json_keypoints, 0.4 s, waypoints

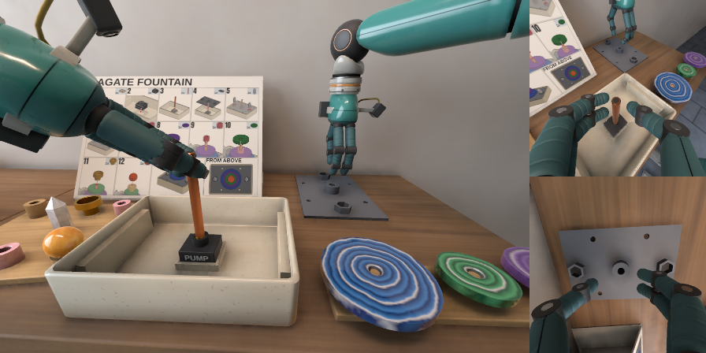R 612 -238 75, 1 0 -100, -98 21 -1, 54, tips 0 -36 145, 12 35 146, -12 35 146. L 422 42 144, 44 -64 -62, -83 -56 -1, 24, tips 0 21 145, 12 -20 147, -12 -20 147. Base. Head -9 21. Camera 195 -14 209, 93 -14 -35, -15 -99 0
{"right": {"points": [610.8, -238.1, 195.2, 648.3, -245.6, 75.7, 576.2, -230.4, 74.8], "thumb": [0.0, -36.1, 145.0], "index": [11.5, 34.7, 146.4], "middle": [-11.5, 34.7, 146.4]}, "left": {"points": [369.2, 118.9, 218.6, 404.3, 29.3, 143.6, 440.5, 53.8, 144.1], "thumb": [0.0, 21.1, 145.2], "index": [11.5, -19.8, 146.5], "middle": [-11.5, -19.8, 146.7]}, "base": [0.0, 0.0, 0.000], "head": [-0.149, 0.358]}

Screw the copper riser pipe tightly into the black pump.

{"right": {"points": [610.8, -238.0, 195.2, 648.1, -246.0, 75.7, 576.2, -230.3, 74.8], "thumb": [0.0, -35.8, 145.0], "index": [11.5, 34.9, 146.8], "middle": [-11.5, 34.9, 146.8]}, "left": {"points": [369.5, 118.4, 218.8, 410.0, 32.6, 143.8, 435.2, 49.6, 144.1], "thumb": [0.0, 14.4, 145.2], "index": [11.5, -12.2, 146.5], "middle": [-11.5, -10.7, 146.8]}, "base": [-0.6, 0.2, 0.000]}
